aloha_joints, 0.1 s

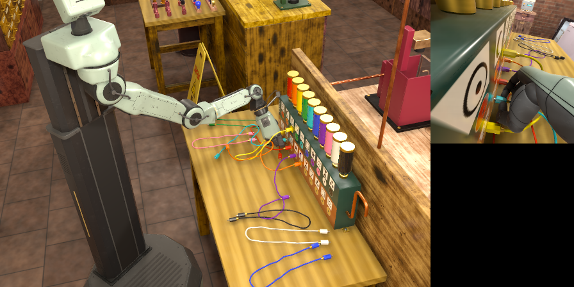R joints -75 44 44 -38 -88 133, 395 635 33, 24 36 -90, 68 -72 -11, 1, tips 19 41 128, 24 68 131, 8 54 76, -13 52 67. Torso joints 618. Base. Camera 1251 -811 1331, -52 60 -61, 78 62 -6
[-1.315, 0.776, 0.771, -0.662, -1.542, 2.318, 0.01, 0.019, 0.041, 0.128, 0.024, 0.068, 0.131, 0.008, 0.054, 0.076, -0.013, 0.052, 0.067, 0.618, 0.000, 0.000, 0.000]

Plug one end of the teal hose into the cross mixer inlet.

[-1.311, 0.824, 0.680, -0.664, -1.502, 2.349, 0.00, 0.025, 0.062, 0.117, 0.029, 0.047, 0.118, 0.008, 0.054, 0.076, -0.013, 0.052, 0.067, 0.618, 0.000, 0.000, 0.000]
